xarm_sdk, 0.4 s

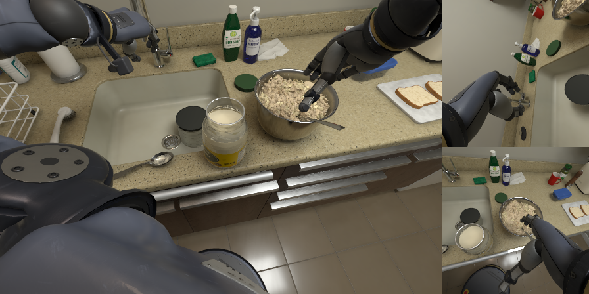R 439 72 1188, -29 30 -91, 95 18 -25, 96, tips 15 -33 109, 21 127 110, 4 128 111, -13 128 107, -30 121 89. L 418 487 1148, 33 43 -84, -94 19 -28, 33, tips 15 -23 124, 24 -70 126, 6 -71 125, -10 -40 66, -21 -39 60. Camera 110 40 1426, 48 32 -82, 55 -83 0
right.set_servo_cartesian([439.3, 72.1, 1187.9, -164.6, -19.9, 95.2])
right.set_gripper_position(850)
right.move_thumb(15.0, -33.1, 109.3)
right.move_index(20.9, 126.8, 110.2)
right.move_middle(3.8, 127.7, 111.2)
right.move_ring(-12.6, 128.1, 106.8)
right.move_little(-29.7, 120.7, 88.6)
left.set_servo_cartesian([418.1, 486.9, 1148.1, -161.7, 27.7, -92.6])
left.set_gripper_position(290)
left.move_thumb(15.1, -22.8, 124.3)
left.move_index(23.8, -69.9, 125.7)
left.move_middle(6.3, -71.2, 125.4)
left.move_ring(-10.0, -39.9, 66.2)
left.move_little(-21.0, -39.2, 60.0)

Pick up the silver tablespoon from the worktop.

right.set_servo_cartesian([438.0, 79.0, 1183.0, -161.1, -31.2, 95.9])
right.move_thumb(15.0, -33.5, 108.9)
right.move_index(20.9, 126.7, 110.2)
right.move_middle(3.8, 127.2, 110.6)
right.move_ring(-12.7, 127.9, 106.9)
right.move_little(-30.4, 122.5, 86.3)
left.set_servo_cartesian([419.2, 439.4, 1120.0, -155.6, 30.1, -107.1])
left.set_gripper_position(237)
left.move_thumb(15.1, -25.0, 124.3)
left.move_index(23.7, -68.3, 125.2)
left.move_middle(6.7, -67.9, 124.9)
left.move_ring(-10.0, -40.9, 66.2)
left.move_little(-21.1, -39.2, 59.5)
